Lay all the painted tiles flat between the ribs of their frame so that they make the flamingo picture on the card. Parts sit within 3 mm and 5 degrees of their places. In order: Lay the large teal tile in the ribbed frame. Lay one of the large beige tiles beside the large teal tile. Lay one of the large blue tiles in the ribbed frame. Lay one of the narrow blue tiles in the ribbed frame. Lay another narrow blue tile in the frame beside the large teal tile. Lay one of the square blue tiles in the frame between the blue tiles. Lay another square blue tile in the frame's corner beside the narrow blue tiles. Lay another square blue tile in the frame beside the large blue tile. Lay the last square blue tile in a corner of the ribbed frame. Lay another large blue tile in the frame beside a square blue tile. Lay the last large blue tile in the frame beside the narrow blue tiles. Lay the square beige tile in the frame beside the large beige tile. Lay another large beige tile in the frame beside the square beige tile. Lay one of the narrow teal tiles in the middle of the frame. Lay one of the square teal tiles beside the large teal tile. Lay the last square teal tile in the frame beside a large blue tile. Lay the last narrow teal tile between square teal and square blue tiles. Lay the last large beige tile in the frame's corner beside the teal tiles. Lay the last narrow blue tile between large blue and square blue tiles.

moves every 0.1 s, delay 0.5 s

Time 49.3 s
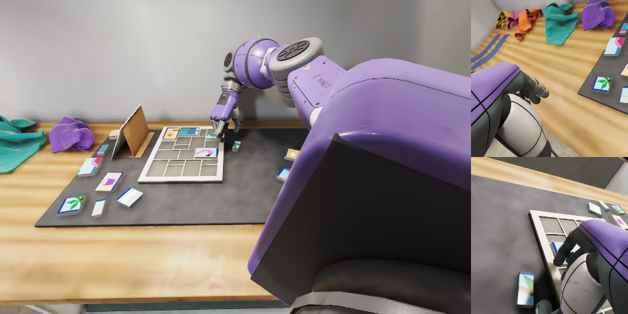C540 R498589385512599490448498415031t516515608i516578608m506543574r490540566e530529349 L424548286500600500587500450096t515512623i521394624m504394625r487393622e409531215 E439540

R500507500
R500504500
hold
R500500500
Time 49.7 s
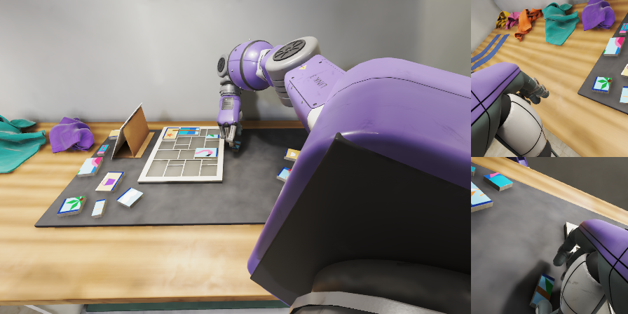C540 R502591384514599494476497403031t516515608i516578608m506543574r490540566e529529349 L424548286500600500587500450096t515512623i521394624m504394625r487393622e409531215 E439540

hold
hold
R500502500
R499504501
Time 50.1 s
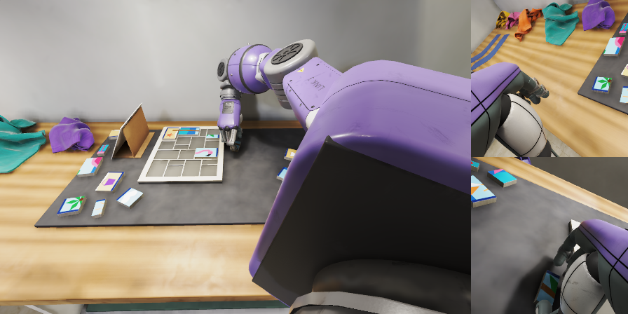C540 R502594383514599494476497403031t516515608i516578608m506543574r490540566e528530349 L424548286500600500587500450096t515512623i521394624m504394625r487393622e409531215 E439540

R499505501
R500505500500500499500
hold
R500501500
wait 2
